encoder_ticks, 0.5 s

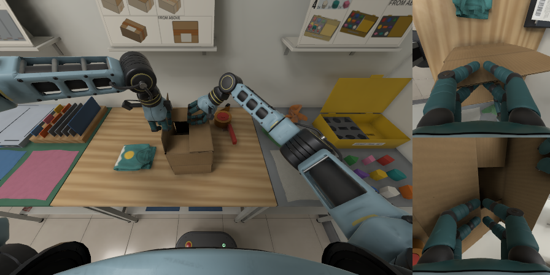R joints 65 10 -55 61 87 -75 -54, 571 65 213, -2 68 -73, -2 73 68, 2, tips 19 -9 131, 19 10 131, -19 10 131, -19 -9 130. L joints 118 43 -113 111 -83 75 65, 482 155 267, 20 0 -98, 98 3 20, 4, tips 19 11 132, 19 -10 131, -19 -10 131, -19 10 131. Torso joints 766. Base. Head 0 52. Camera 130 1 639, 62 0 -79, 0 -100 0
2785,2160,1424,2743,3035,1200,1438,2,19,-9,131,19,10,131,-19,10,131,-19,-9,130,3394,2542,758,3307,1105,2902,2793,4,19,11,132,19,-10,131,-19,-10,131,-19,10,131,766,0,0,2048,2049,2635

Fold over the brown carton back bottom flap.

2823,2147,1389,2735,2997,1166,1467,5,19,-12,131,19,10,132,-19,10,131,-19,-10,132,3394,2571,751,3316,1096,2902,2774,4,18,10,131,19,-10,131,-19,-10,131,-19,10,132,766,0,0,2048,2049,2635
